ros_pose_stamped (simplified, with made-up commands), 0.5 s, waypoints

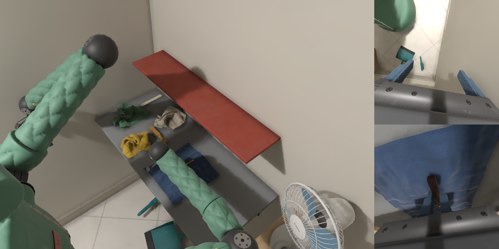R 694 121 28, 38 1 -93, -4 100 0, 15. L 253 607 100, 0 0 -100, 0 100 0, 110. Base. Camera 285 -556 1164, 39 57 -72, 82 -57 0
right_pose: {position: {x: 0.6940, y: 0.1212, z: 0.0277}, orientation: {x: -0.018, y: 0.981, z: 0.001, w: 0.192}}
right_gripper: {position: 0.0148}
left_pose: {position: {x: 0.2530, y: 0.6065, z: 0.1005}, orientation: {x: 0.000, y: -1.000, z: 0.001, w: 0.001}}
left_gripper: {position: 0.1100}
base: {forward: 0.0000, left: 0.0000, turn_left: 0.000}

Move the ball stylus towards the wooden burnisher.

right_pose: {position: {x: 0.6931, y: 0.1209, z: 0.0216}, orientation: {x: -0.017, y: 0.981, z: 0.001, w: 0.191}}
right_gripper: {position: 0.0000}
left_pose: {position: {x: 0.2531, y: 0.6063, z: 0.1006}, orientation: {x: 0.000, y: -1.000, z: 0.000, w: 0.001}}
base: {forward: -0.0001, left: -0.0001, turn_left: 0.000}
